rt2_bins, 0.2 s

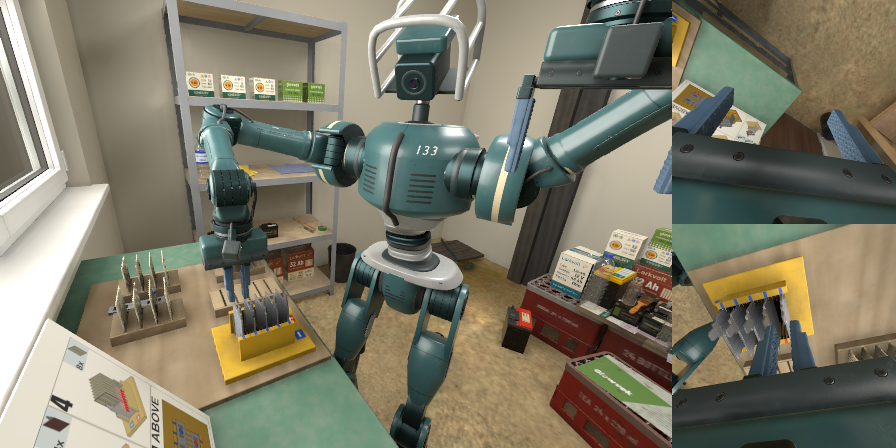R 462 -146 1008, 0 0 -100, 91 -41 0, 15. L 372 309 1306, 0 0 -100, 0 100 0, 110. Base. Camera 755 288 1350, -76 -54 -36, -59 80 5

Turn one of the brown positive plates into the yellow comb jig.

0 112 111 146 128 128 89 219 128 128 128 128 128 128 0 128 128 128
